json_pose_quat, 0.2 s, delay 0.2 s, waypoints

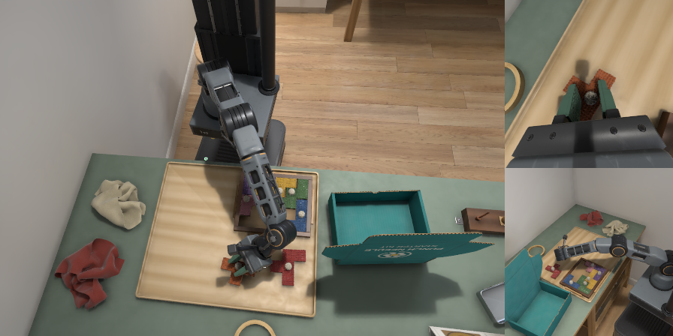R 670 231 43, 49 -59 -65, -77 -64 0, 31. Base. Camera 806 371 1066, -41 -15 -90, -23 97 -6
{"arm": {"position": [0.670, 0.231, 0.043], "rotation": [0.178, 0.823, -0.384, 0.380], "gripper": 0.031}, "base": [0.000, 0.000, 0.000]}

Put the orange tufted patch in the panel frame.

{"arm": {"position": [0.670, 0.230, 0.043], "rotation": [0.180, 0.823, -0.382, 0.380], "gripper": 0.000}}
